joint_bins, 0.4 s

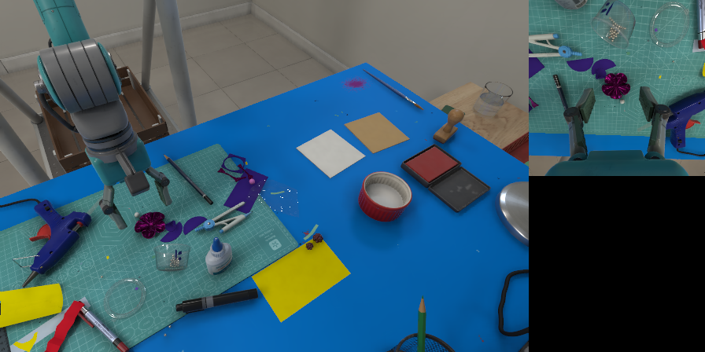R joints 3 17 108 1 -114 -8, 863 -26 57, 19 0 -98, 9 -100 2, 68. Camera 1226 -34 510, -53 37 -76, 55 84 3

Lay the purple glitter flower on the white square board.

128 130 107 129 128 124 181
